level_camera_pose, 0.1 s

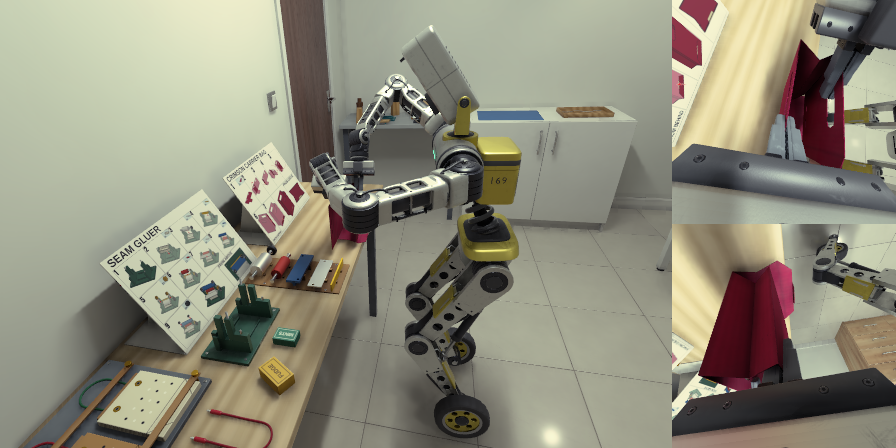R 42 558 1234, -8 86 -50, 99 0 -16, 1. L -39 539 1177, 14 80 59, 97 0 -24, 1. Base. Camera 707, -3 48 88, 100 7 0
R510639559492586450599500484001 L490635544514580559597500476001 B500500500

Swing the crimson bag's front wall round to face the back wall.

R513642558488587451597499475000 L490637544515580558597500475000
